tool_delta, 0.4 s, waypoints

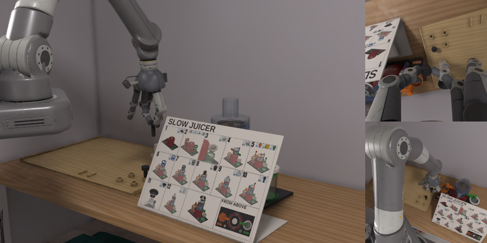R -107 357 1586, 4 100 4, -57 -1 82, 21, tips 0 -23 175, 30 106 172, 0 21 178, -30 106 171. Base. Camera 595, 0 22 97, 100 2 0

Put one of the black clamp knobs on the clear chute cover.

R413417424498500475486t500514495i500502499m500479491r500500500 B500500500
